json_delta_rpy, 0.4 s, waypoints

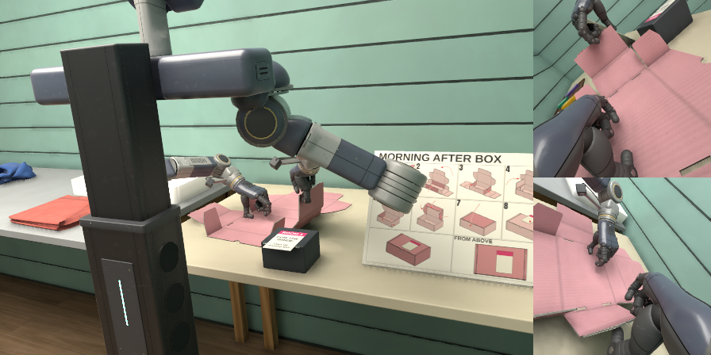R 436 -132 120, 18 5 -98, 75 64 17, 29, tips 16 17 107, 16 76 107, 6 44 74, -10 40 66, -21 39 60. L 531 64 8, -3 -27 -96, 14 95 -27, 29, tips 16 -16 107, 16 -77 108, 6 -44 74, -10 -40 66, -21 -39 60. Base. Camera -767 -640 532, 86 44 -25, 43 -90 -8

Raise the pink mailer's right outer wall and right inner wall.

{"right": {"position": {"x": 14.1, "y": 89.2, "z": 7.3}, "rotation": {"roll": -1.6, "pitch": 2.3, "yaw": -0.3}, "grip": 0.29, "thumb": {"thumb_x": 1.2, "thumb_y": 0.5, "thumb_z": -0.4}, "index": {"index_x": 0.0, "index_y": 0.1, "index_z": 0.0}, "middle": {"middle_x": 0.0, "middle_y": 0.0, "middle_z": -0.7}, "ring": {"ring_x": -0.1, "ring_y": 0.0, "ring_z": 0.0}, "little": {"little_x": 0.5, "little_y": -0.1, "little_z": -0.6}}, "left": {"position": {"x": -1.7, "y": 2.6, "z": -7.5}, "rotation": {"roll": -0.5, "pitch": 0.6, "yaw": 0.1}, "grip": 0.34, "thumb": {"thumb_x": 2.2, "thumb_y": 6.2, "thumb_z": -2.5}, "index": {"index_x": -0.4, "index_y": -0.1, "index_z": 0.0}, "middle": {"middle_x": 0.2, "middle_y": 0.0, "middle_z": -0.3}, "little": {"little_x": 0.2, "little_y": 0.0, "little_z": 0.1}}}
